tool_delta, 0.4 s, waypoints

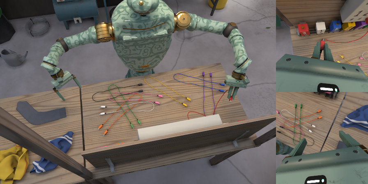R -408 1056 597, 37 86 -36, -69 0 -72, 110. L 535 1062 565, -11 81 -57, -98 -1 18, 13. Base. Camera 1320, -1 87 49, 100 1 0

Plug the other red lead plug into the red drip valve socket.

R501501500 L440447570516500478488 B500500500
